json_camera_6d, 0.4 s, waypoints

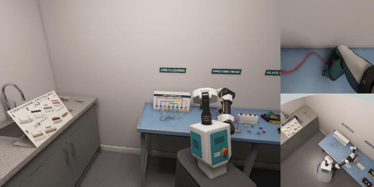R 721 175 1680, -12 89 45, 70 -25 67, 10, tips 17 29 106, 18 65 108, 7 43 74, -10 40 66, -22 39 59. Base. Camera 746, 0 -94 -34
{"arm": {"position": [0.721, 0.175, 1.680], "rotation": [-0.704, -0.394, 0.591, 0.700, -0.247, 0.670], "gripper": 0.010, "thumb": [0.017, 0.029, 0.106], "index": [0.018, 0.065, 0.108], "middle": [0.007, 0.043, 0.074], "ring": [-0.010, 0.040, 0.066], "little": [-0.022, 0.039, 0.059]}, "base": [0.000, 0.000, 0.000]}

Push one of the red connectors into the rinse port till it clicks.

{"arm": {"position": [0.720, 0.181, 1.682], "rotation": [-0.704, -0.396, 0.589, 0.700, -0.249, 0.669], "gripper": 0.010, "thumb": [0.017, 0.029, 0.106], "index": [0.018, 0.064, 0.108], "middle": [0.007, 0.043, 0.074], "ring": [-0.010, 0.040, 0.066], "little": [-0.021, 0.039, 0.058]}, "base": [0.000, 0.000, 0.000]}
